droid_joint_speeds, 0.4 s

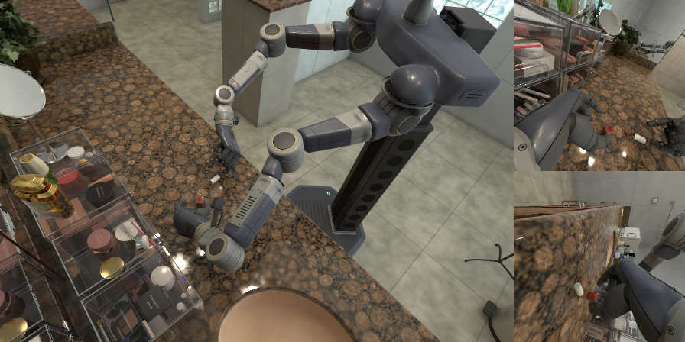R joints 0 78 -103 49 -26 41 32, 552 199 56, 50 61 -62, -78 63 0, 20, tips 15 22 125, 15 71 125, 6 44 74, -10 40 66, -21 39 60. L joints 19 72 90 37 -19 -100 -44, 603 351 76, -6 -83 -56, -100 8 0, 31, tips 15 -15 125, 15 -78 125, 6 -44 75, -10 -40 66, -21 -39 60. Torso joints 585. Camera 486 788 787, -7 -62 -78, -100 1 8

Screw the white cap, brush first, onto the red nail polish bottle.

[-0.02, -0.03, 0.00, -0.03, 0.00, 0.01, -0.02, 0.79, 0.000, 0.000, 0.000, 0.000, 0.000, 0.000, 0.000, 0.000, 0.000, 0.000, 0.000, 0.000, 0.000, 0.000, 0.000, -0.01, -0.02, 0.00, -0.01, 0.01, 0.03, -0.01, 0.68, 0.000, 0.000, 0.000, 0.000, 0.000, 0.000, 0.000, 0.000, 0.000, 0.000, 0.000, 0.000, 0.000, 0.000, 0.000, 0.000]
